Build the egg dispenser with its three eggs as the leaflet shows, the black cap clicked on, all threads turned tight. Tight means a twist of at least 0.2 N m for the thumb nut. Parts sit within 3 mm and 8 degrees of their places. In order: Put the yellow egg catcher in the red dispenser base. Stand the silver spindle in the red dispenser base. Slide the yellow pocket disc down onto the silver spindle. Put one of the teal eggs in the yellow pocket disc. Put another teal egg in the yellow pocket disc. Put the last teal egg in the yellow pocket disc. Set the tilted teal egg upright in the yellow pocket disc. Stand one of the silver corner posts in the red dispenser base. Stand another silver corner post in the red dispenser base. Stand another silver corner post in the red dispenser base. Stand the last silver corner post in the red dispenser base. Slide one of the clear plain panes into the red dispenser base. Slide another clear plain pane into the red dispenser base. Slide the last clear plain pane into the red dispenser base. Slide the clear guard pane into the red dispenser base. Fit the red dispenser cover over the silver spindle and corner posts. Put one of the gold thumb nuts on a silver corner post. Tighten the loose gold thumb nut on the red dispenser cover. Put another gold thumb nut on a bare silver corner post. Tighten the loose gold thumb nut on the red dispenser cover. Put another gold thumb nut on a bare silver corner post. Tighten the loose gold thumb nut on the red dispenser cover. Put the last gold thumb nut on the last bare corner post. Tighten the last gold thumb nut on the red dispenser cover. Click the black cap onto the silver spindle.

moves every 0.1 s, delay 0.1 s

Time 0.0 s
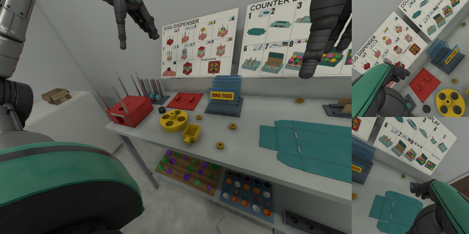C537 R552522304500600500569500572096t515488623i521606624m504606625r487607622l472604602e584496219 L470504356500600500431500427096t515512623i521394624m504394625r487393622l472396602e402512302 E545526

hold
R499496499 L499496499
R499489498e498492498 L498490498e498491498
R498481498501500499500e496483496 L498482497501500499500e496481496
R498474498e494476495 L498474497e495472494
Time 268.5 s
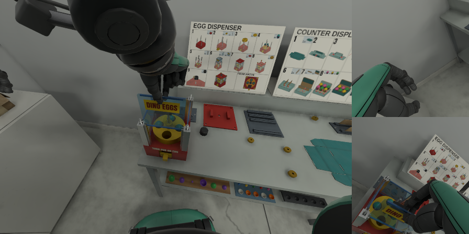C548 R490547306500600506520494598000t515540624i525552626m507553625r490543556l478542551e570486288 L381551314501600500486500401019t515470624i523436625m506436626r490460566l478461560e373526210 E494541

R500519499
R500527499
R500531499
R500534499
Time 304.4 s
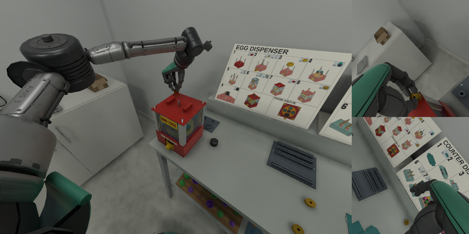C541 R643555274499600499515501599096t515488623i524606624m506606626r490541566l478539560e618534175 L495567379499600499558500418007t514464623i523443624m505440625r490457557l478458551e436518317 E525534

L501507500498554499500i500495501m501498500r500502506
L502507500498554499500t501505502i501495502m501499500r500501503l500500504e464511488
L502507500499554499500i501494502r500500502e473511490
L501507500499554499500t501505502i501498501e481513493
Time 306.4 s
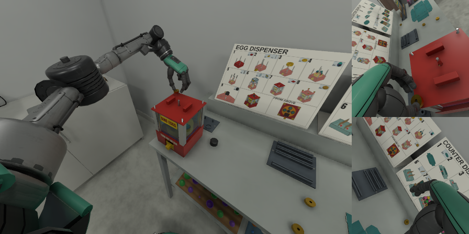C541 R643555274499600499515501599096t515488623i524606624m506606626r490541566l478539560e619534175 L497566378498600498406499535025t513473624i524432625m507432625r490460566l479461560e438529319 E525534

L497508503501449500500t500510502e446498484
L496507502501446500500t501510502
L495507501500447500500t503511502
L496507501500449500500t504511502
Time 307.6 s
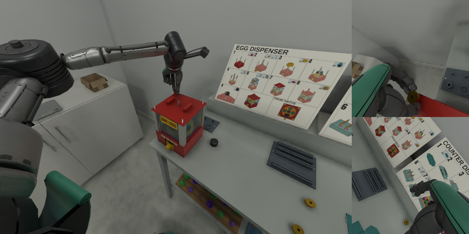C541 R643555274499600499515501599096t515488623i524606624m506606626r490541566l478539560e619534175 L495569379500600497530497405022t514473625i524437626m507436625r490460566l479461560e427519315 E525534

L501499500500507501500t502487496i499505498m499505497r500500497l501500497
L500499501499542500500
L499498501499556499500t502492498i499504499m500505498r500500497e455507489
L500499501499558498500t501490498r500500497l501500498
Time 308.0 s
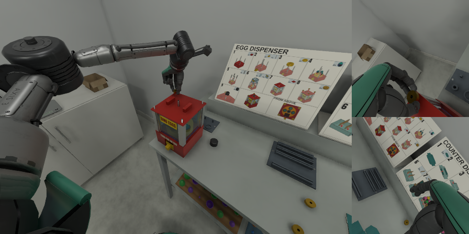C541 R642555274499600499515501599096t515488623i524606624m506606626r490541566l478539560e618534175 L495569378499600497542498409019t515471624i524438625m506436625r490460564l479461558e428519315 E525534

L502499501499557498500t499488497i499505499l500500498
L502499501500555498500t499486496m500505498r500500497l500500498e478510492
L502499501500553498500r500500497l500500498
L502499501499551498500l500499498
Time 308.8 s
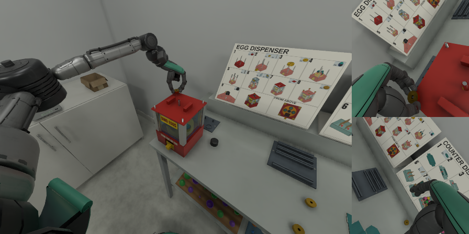C541 R643555274499600499515501599096t515488623i524606624m506606626r490541566l478539560e619534175 L496568378497600498406497467018t517472624i523439625m506438624r490459557l479460553e418528312 E525534

L504499499499549498500t499494499i500502500m500501500l501500500
L504499499499537498500t499500500i500499500m500499500r500500501l500501501
L503499499499529499500t499501500
L503500499499527500500t499501500i500498500m500497500
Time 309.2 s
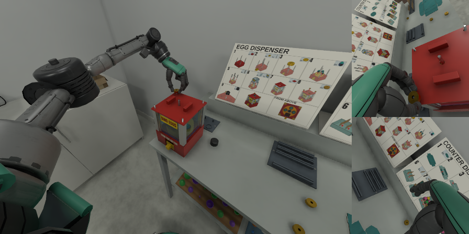C541 R643555274499600499515501599096t515488623i524606624m506606626r490541566l478539560e619534175 L496568378499600498406499534020t518474625i524439625m506438624r490459557l479459552e437529318 E525534

L502500498499520500500t499501500i500497500m500497500
L502500498499501500500
L501499499500484501500t499499499
L499499500500476501500e458500497
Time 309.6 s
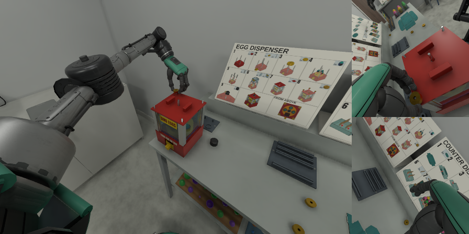C541 R642555274499600499515501599096t515488623i524606624m506606626r490541566l478539560e618534175 L496568378499600498416500554028t517478625i523435625m506435624r491459558l478460552e448529319 E525534

L499499500500475500500t500497499
L500499500501467500500t501497499
L500500500501454501500t501497499
L500499500501460500500e459496487
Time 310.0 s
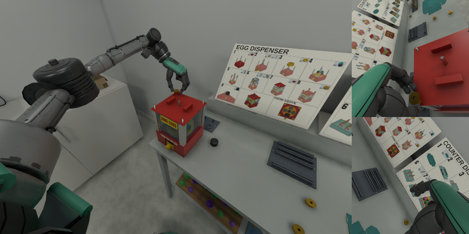C541 R643555274499600499515501599096t515488623i524606624m506606626r490541566l478539560e619534175 L496568378498600498402498517027t516477624i523435625m506435624r491459558l478460552e431530317 E525534

L500499499501480499500
Lt501497500
hold
L501500500500500500500t502497500
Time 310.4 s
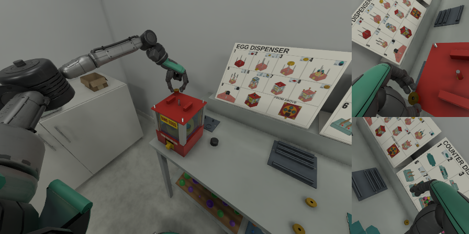C541 R643554274499600499515501599096t515488623i524606624m506606626r490541566l478539560e619534175 L496568378498600498402498481026t516476624i523435625m506435624r491459558l478460552e421528313 E525534

L500500500500487500500
L499499501500467501500t501496500
L499499500501454501500e480488489
L500499500502450501500
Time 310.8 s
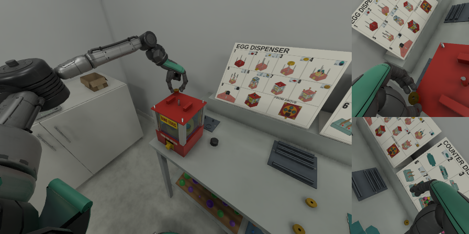C541 R642554274499600499515501599096t515488623i524606624m506606626r490541566l478539560e619534175 L496568378498600497408497460026t517476624i523435625m506435624r491459558l478460552e417527312 E525534

L500499500502450501500
L500499500501448501500
L500499501501446501500t499498500i500502500m500500501r500501509l501501507e519484506
L499499501502443502500t498500500i500504500m500503501
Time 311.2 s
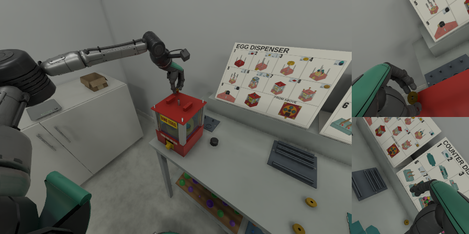C541 R642554274499600499515501599096t515488623i524606624m506606626r490541566l478539560e619534175 L495568378499600497459497409024t517474624i523435625m506435624r491459558l478460552e415522310 E525534

L498498500502442503500m500504501
L498500499501442503500t499495499i500501499m500501499r499500501e547491512
L499500499501447502500t500490498i500503499m500503498r499499498l500500499
L500499500501484502500t501485496i499505498m500505497r500500497l500500497
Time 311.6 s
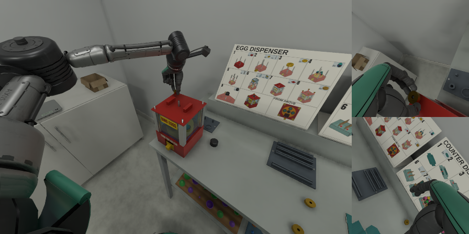C541 R643555274499600499515502599096t515488623i524606624m506606626r490541566l478539560e619534175 L495569379500600498530498405022t515474624i524438625m506437626r491460566l479461559e430518315 E525534

L500499500499528501500i499506498r500500497l501500497e479500495
L499499500499552499500i499506498m500507497r500500497
L499499501499557499500t502487497r500500497l501499498
L501500501499557499500r500500497l500500498
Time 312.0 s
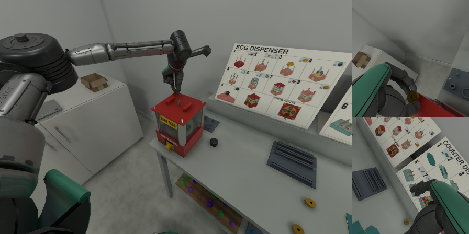C541 R643555274499600499515501599096t515488623i524606624m506606626r490541566l478539560e618534175 L495568378499600497523498403018t515471624i524438625m506436625r490460563l479461556e426518314 E525534

L502500501499557499500t500487496m500505498r500500497l500500498e472511490
L502499501499555498500i499505499r500499497l500500498
L501499501499552498500
L502500501499551498500t500485496m500504499r500499498l500499498
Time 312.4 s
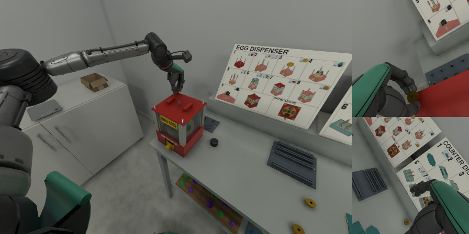C541 R643555274499600499515501599096t515488623i524606624m506606626r490541566l478539560e619534175 L496569378497600497444496417018t516472624i524439624m506438624r490460559l479460554e415523310 E525534

L503500501499551498500
L503500501499552497500
L503500501499555497500t499485496r500499499l500499499
L503500500499554498500t499490497i500502499m500502499
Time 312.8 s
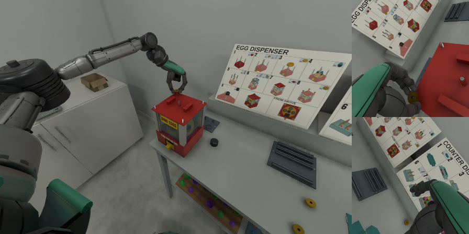C541 R643555274499600499515501599096t515488623i524606624m506606626r490541566l478539560e619534175 L496568378497600498403497476018t517473624i524440625m506439624r490459557l478460552e420529313 E525534

L504500499499543498500t499498500i500501500m500501500r499500500l500500501
L504500499499532499500t499501500i499500500m500499500r500501501l500501501
L503500499499527500500t499501500i500499500m500498500
L502500499499526500500t498500499i500498500m500496500
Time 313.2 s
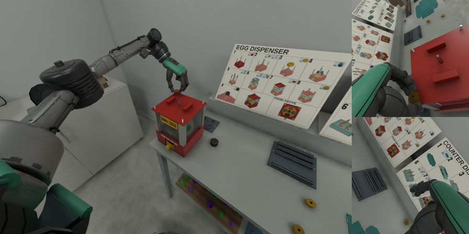C541 R643555274499600499515501599096t515488623i524606624m506606626r490541566l478539560e619534175 L496568378499600499407500538021t518475625i524439625m506439624r490459557l478459552e439530319 E525534

L501499499499512500500t499500499i500497500
L501499499500492501500t499500499i500498500
L499499499500479501500t499498500
L499499499500475500500e456502496
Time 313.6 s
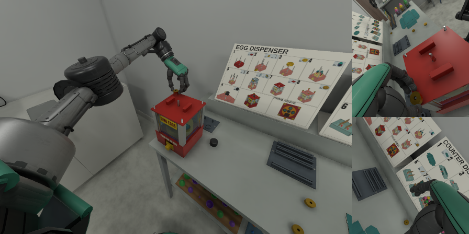C541 R642555274499600499515502599096t515488623i524606624m506606626r490541566l478539560e618534175 L496568378498600498414499551027t517478624i523436625m506435624r490459558l478460552e447530319 E525534

L500499500500472500500t500497500
L500500501501460500500
L500499501502449501500t501497499
L499499500502447500500e455492483
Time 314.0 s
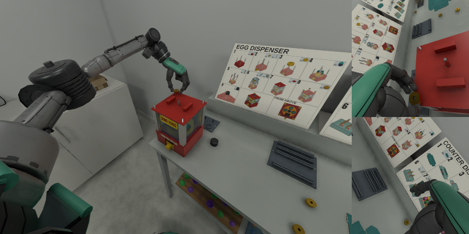C541 R643555274499600499515501599096t515488623i524606624m506606626r490541566l478539560e619534175 L496568378498600498400498508026t516477625i524436625m506435624r490459558l478460552e428530316 E525534

L499499499501449500500
L500499500501450500500t502497500
L500499500502450501500
L499499501502448501500e502486499
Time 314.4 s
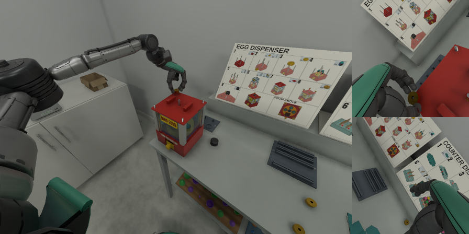C541 R643554274499600499515501599096t515488623i524606624m506606626r490541566l478539560e619534175 L496568378498600497422497437025t517475624i524436625m506435624r490459558l478460552e415527310 E525534

L499499501501446501500
L499499501501445502500t498500500i500503500m500503501r500500508l501501507
L499500500501443502500t497501500e536488513
L499499500502442503500m500503501
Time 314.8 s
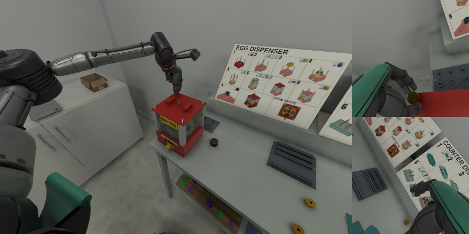C541 R643555274499600499515501599096t515488623i524606624m506606626r490541566l478539560e619534175 L495568379500600497478497402023t518474624i524436625m506435624r490459558l478460552e419522312 E525534

L498499500501441503500t499495499i499500500m500500499
L499500499500462502500t501489498i499502499m500503498r500500498l500500498e536496508
L500499499500507501500t501485496i499504498m500504497r500500497
L499499500499542501500t501489497i499506498m499506497l501500497
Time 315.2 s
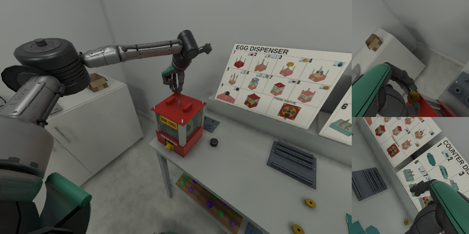C541 R643555274499600499515502599096t515488623i524606624m506606626r490541566l478539560e618534175 L495568378500600498558498418020t515472624i523438625m506436625r490459565l479461559e435519316 E525534

L499499500499556500500t501489497i499506498m499508497r500500497l501499497e456506488
L499499501499558499500t500489498m500507498
L500499501499557498500t499489497r499500497l500500498
L501500501499555498500t498488497m500505498r499500497l500500498
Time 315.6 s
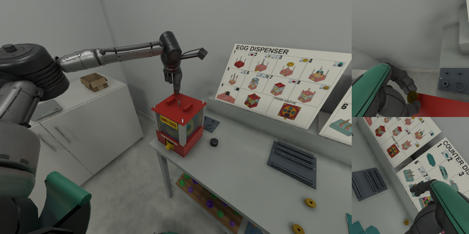C541 R643555274499600499515501599096t515488623i524606624m506606626r490541566l478539560e619534175 L496569378498600497491497400018t517471624i523439624m506437624r491459561l479460555e420522312 E525534

L501500501499553498500e489509496
L501499502499551498500i500504499r500499497l500499498
L501499502499551498500
L502500502499550498500
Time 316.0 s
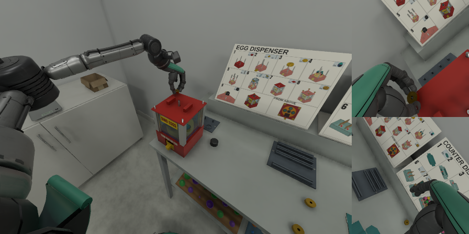C541 R643555274499600499515501599096t515488623i524606624m506606626r490541566l478539560e619534175 L496569378498600497430496429018t516472624i523440624m506438624r490460559l479460553e415526311 E525534

L502500502500536498500t497486496m500504499r500499499l500499499
L502499502500517498500
Lm500503499r500499499
Lt496486496r500499499
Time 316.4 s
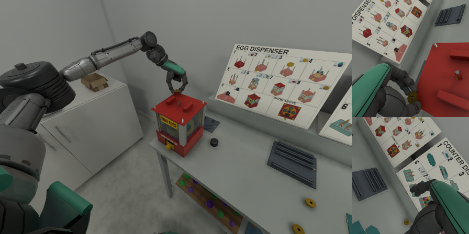C541 R643555274499600499515501599096t515488623i524606624m506606626r490541566l478539560e619534175 L496568378498600498402498480018t517472624i523440624m506438624r490458556l478458551e420530314 E525534

L503500502500501500500
L503500502500517500500t496486496
L503500501499539499500t496487496i500502499m500503499
L503500501498544498500t498494499i500501500m500501500e550500514
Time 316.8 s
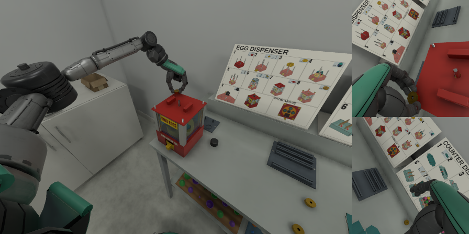C541 R643555274499600499515501599096t515488623i524606624m506606626r490541566l478539560e619534175 L496568378498600498401498490018t516473624i523440624m506438624r490457556l478458551e423530315 E525534

L504500501499536498500t500501500i499500500m500500499
L504499501500530499500t500501500i500499500m500499500
L503500500499527500500t500501500i500499500m500498500
L502500498499520500500i500498500m500497501
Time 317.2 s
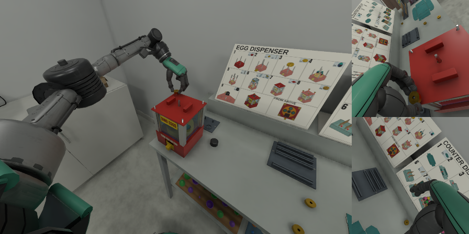C541 R643555274499600499515501599096t515488623i524606624m506606626r490541566l478539560e619534175 L496568378499600499409500542022t517475625i523439625m506438624r490457556l478458551e441530319 E525534

L501500498499502500500t499500499
L500500499500485501500t499499499
L499499499500477501500m500499500
L500499499500475500500t500497500e459500495
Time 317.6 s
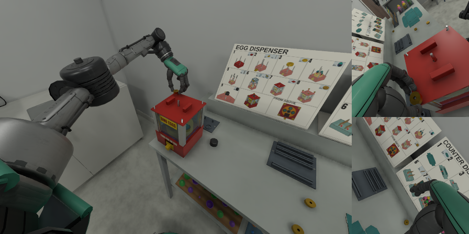C541 R643555274499600499515501599096t515488623i524606624m506606626r490541566l478539560e618534175 L496569378498600498412499547026t517478624i523437625m506435625r490457556l478458551e444530319 E525534

L500500501501466500500
L500500501501454501500
L500499500501447501500
L499498500502447500500e462491484
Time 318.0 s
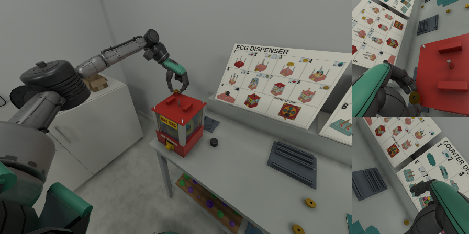C541 R643555274499600499515501599096t515488623i524606624m506606626r490541566l478539560e618534175 L496569379497600498400497498026t516477625i523437625m506435625r490457556l478458551e425530315 E525534

L499498500502449500500t501497500
L500499500501450500500t501497499
L500500500501450501500t500499500e496486496
L500500501501448501500
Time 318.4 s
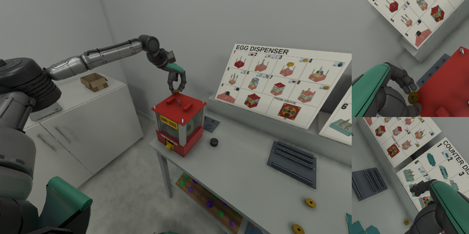C541 R643555274499600499515501599096t515488623i524606624m506606626r490541566l478539560e619534175 L496568379498600497428497430024t516475624i523437625m506435625r490457556l478458551e414526310 E525534

L499499501502445502500t498498500i500500501m500501501r500502510l501503509
L499499501502443502500t499495500i500502501m500504501
L499499500501442502500t499494500e541487514
L499499500501442503500t500499500i500501500m500501500
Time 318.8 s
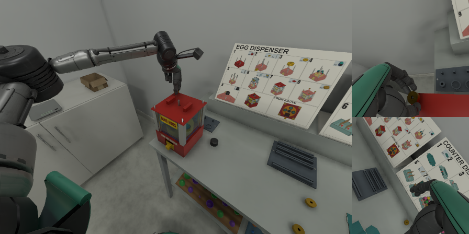C541 R643555274499600499515501599096t515488623i524606624m506606626r490541566l478539560e619534175 L495568378500600498499498400022t515473624i523437626m506436626r490459563l479461558e420521312 E525534

L499498499501447503500t501494498i500503499m500503498l500499499
L500499499500484502500t502488497i499505498m500505497r500500497l500500497e517496504
L500500500499527501500t502485496i499507497m500508496l501500497
L499499500499552500500t501489497i499506498m500507497r500500497l501500497
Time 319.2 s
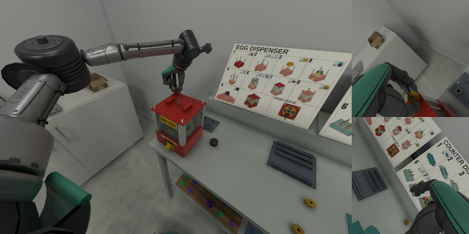C541 R642555274499600499515502599096t515488623i524606624m506606626r490541566l478539560e618534175 L495568378499600498556499417019t515471624i524438625m506436626r490459565l479461559e434518316 E525534

L499499500499558499500t500490498i499504499r500500497l501499497e456509488
L500499501499557499500t499489497i499505499m500507498
L501499501499556498500t499487496i499506498m500508497r500500497l500500498
L501500501499554498500t499486496r500500497l500500498
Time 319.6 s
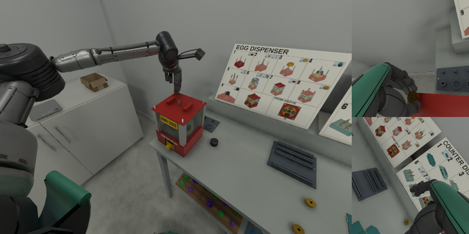C541 R643555274499600499515501599096t515488623i524606624m506606626r490541566l478539560e619534175 L496568378498600497491497400018t517471624i524439625m506437625r490459561l479460555e419521312 E525534

L501500501499552498500l500500498
L501499501499551498500i499504499m500506498r500499498l500499498e505509504
L502499502499551498500
L502500502499551498500
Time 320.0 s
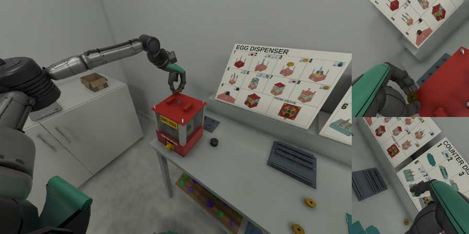C541 R643555274499600499515501599096t515488623i524606624m506606626r490541566l478539560e619534175 L496568378497600497418496443018t517472624i524440625m506438625r490459558l479460552e415526311 E525534

L502500501499554498500t497485496m500505498r499499499l500499499
L503500500498554498500t497490497i500503499m500503499
L503500500498543498500t499498500i500501500m500501500r500501500l500500501
L503500500499532498500t500501500i500499500m500499500r501501501l500501501
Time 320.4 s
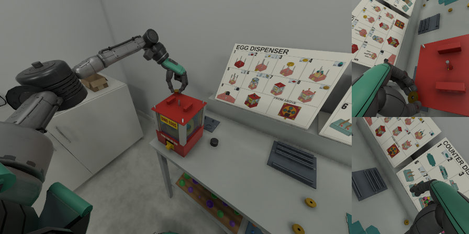C541 R643555274499600499515501599096t515488623i524606624m506606626r490541566l478539560e619534175 L496568378498600498401498515018t518472625i524440625m506439625r490458557l478459551e430530317 E525534

L503500500499528499500t499501500m500498500
L502500499499526500500t498501500i500498500m500497500
L502499499499512500500t499501500i500498500m500497500
L501499499500492501500t499501499i500497500m500497500e484498500
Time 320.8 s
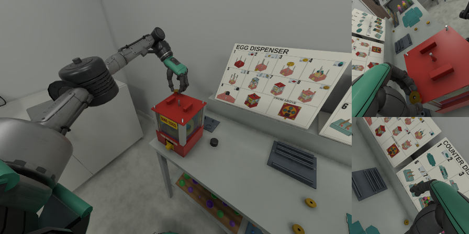C541 R643555274499600499515501599096t515488623i524606624m506606626r490541566l478539560e619534175 L496568378499600498416500554023t519476625i524438625m506437625r491459558l478460552e449530319 E525534

L500500499500479501500
L499500498500475500500
L500500500500472500500
L500499501501460500500t500498500e451497489
